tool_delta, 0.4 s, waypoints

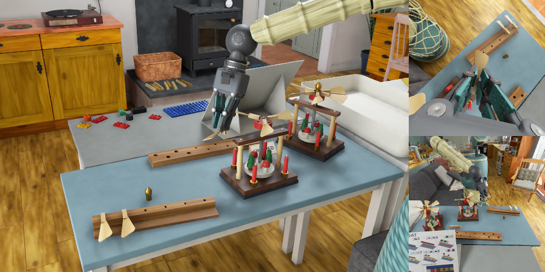R 51 464 1000, -23 93 -29, -80 -1 60, 10. Base. Camera 705, 1 45 89, 100 -1 0

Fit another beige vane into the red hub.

R439477446488500533490 B500500500
